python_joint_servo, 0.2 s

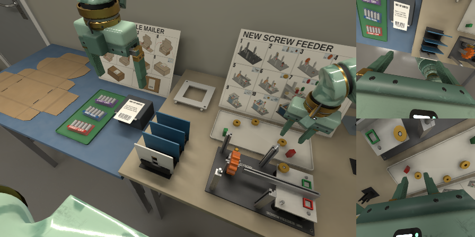R joints 89 29 -93 78 -125 99 29, 550 -173 944, -1 0 -100, 18 98 0, 41. L joints 130 63 -108 119 147 -115 92, 394 293 1134, 0 0 -100, 0 -100 0, 110. Torso joints 350. Base. Camera 132 30 1383, 59 26 -76, 39 -92 0
right.servo_j([1.558, 0.514, -1.627, 1.362, -2.176, 1.730, 0.502])
right.gripper.move(0.041)
left.servo_j([2.273, 1.105, -1.891, 2.075, 2.563, -2.004, 1.604])
left.gripper.move(0.110)
torso.move(0.350)
base.move(0.000, 0.000, 0.000)

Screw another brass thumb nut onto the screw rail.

right.servo_j([1.545, 0.448, -1.678, 1.212, -2.128, 1.642, 0.086])
